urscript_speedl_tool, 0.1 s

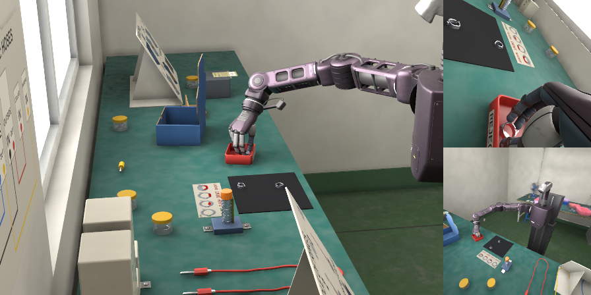R 54 790 1970, 0 100 0, -64 0 -77, 19, tips 12 20 105, 20 52 106, 6 51 106, -8 34 50, -18 34 45. Base. Camera 819, -1 37 93, 100 2 0

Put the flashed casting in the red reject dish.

speedl(in_tool([0.033, 0.009, -0.106, 0.00, 0.00, 0.00]), a=5)
rq_move(143)
set_thumb([0.000, 0.011, -0.001])
set_index([0.000, 0.000, 0.000])
set_middle([0.000, 0.000, 0.000])
set_ring([0.001, 0.008, 0.023])
set_little([-0.003, 0.005, 0.017])
set_base([0.000, 0.000, 0.00])
